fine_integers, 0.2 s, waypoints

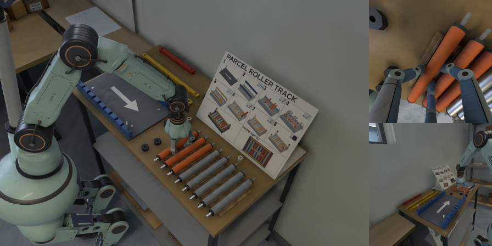R 423 -152 24, 1 1 -100, 25 -97 -1, 35, tips 0 -21 147, 23 15 148, -23 15 148. Base. Camera 83 -930 1108, 28 60 -75, 90 -43 0
42328,-15154,2431,-31103,-3916,-128,3460,0,-2075,14712,2288,1539,14814,-2297,1526,14807,0,0,0

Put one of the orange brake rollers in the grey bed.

42393,-15407,2193,-31098,-3921,-143,1941,0,-759,14200,2288,939,14614,-2097,926,14607,-1,-21,-2
